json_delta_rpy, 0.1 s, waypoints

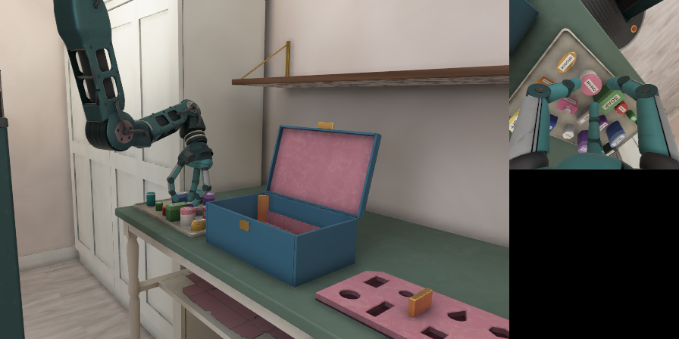R 359 74 80, -21 3 -98, -32 94 10, 46, tips 0 -31 152, 27 16 152, -27 16 153. Base. Camera -109 -907 349, 57 80 -17, 82 -58 2

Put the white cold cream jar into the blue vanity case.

{"arm": {"position": {"x": -0.1, "y": -0.9, "z": -17.4}, "rotation": {"roll": 0.1, "pitch": -0.1, "yaw": 0.1}, "thumb": {"thumb_x": 0.0, "thumb_y": -0.1, "thumb_z": 0.0}, "index": {"index_x": 0.4, "index_y": -0.5, "index_z": -0.1}, "middle": {"middle_x": 0.5, "middle_y": -0.5, "middle_z": 0.0}}, "base": {"forward": 0.0, "left": 0.0, "turn_left": -0.1}}
